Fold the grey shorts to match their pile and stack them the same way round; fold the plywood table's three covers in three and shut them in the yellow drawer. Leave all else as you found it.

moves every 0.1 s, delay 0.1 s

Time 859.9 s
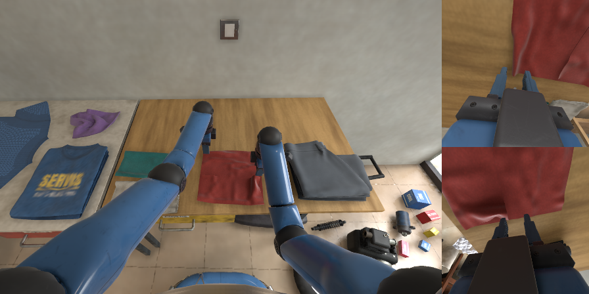C551 R538682363500600509502491600037e548647284 L482684394500600500497500400036e462618317 E500552

R499502478500500500500
R501504487
R503507493498500500500
R503511495496500500500
R503513496496500500500
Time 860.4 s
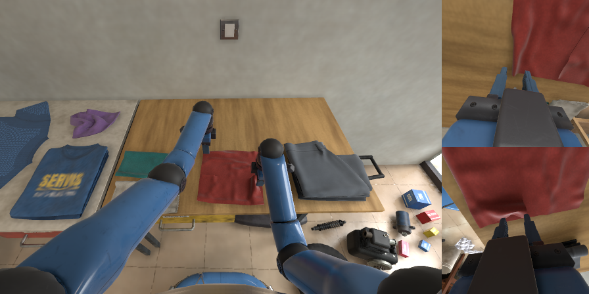C551 R538685353500600508502492600037e549651273 L482684394500600500497500400036e462618317 E500552

R503513497497500500500
R502512497497500500500
R502510498
R502508499500500500497
R501506498
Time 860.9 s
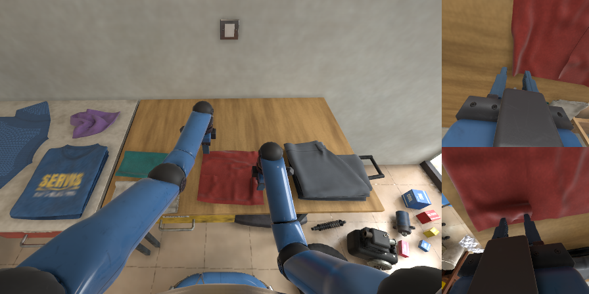C551 R540692352500600503502497600037e549651273 L482684394500600500497500400036e462619316 E500552

R501504497
R502503497
R503501496
R503500495
R503500495
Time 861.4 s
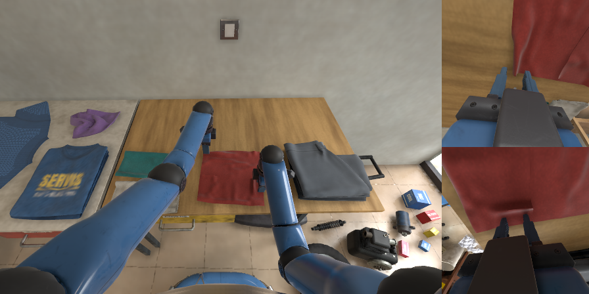C551 R541693350500600503502497600034e550652271 L482684394500600500497500400036e462618317 E500552

R503500495500500500503
R502500495
R502500496
hold
R501500499
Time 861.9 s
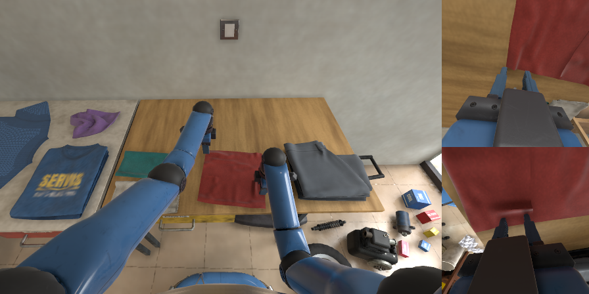C551 R542693348500600503503497600036e550652269 L482684394500600500497500400036e462618317 E500552

hold
R501495500501500500500
R503490500502500500500
R506485501503500500500
R507481502504500500500
R506483503504500500500
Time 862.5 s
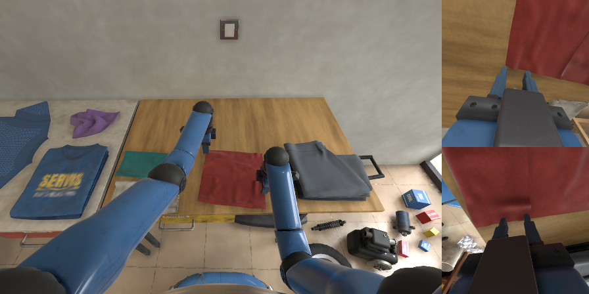C551 R544688348500600507503493600036e551652268 L482684394500600500497500400036e462618317 E500552

R505488505
R504493511
R502498517
R499501525499500500500
R497501532498500500500
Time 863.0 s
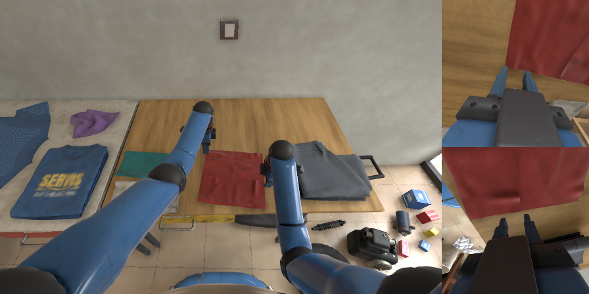C551 R546684353500600510502490600036e551651272 L482684394500600500497500400036e462618317 E500552

R496501537497500500500
R496501540497500500500
R495501541497500500500
R495501540497500500500
R495501536498500500500
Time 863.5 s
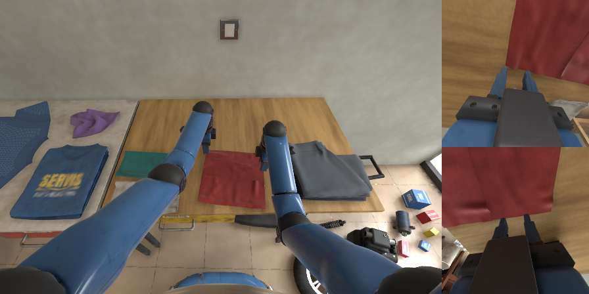C551 R544685374500600503502497600036e549642294 L482684394500600500497500400036e462619316 E500552

R496501531499500500500
R497500523499500500500
R498499515
R499499507
hold
